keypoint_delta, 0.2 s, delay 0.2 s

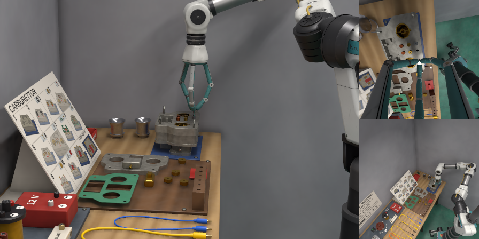R 56 498 1849, 0 100 0, 73 0 -69, 6, tips 0 -9 199, 9 5 199, -8 5 199. Base. Camera 644, 1 28 96, 100 -2 0

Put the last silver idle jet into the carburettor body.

R500515518504500497495501506t500512496i484491493m517489492 B500500500
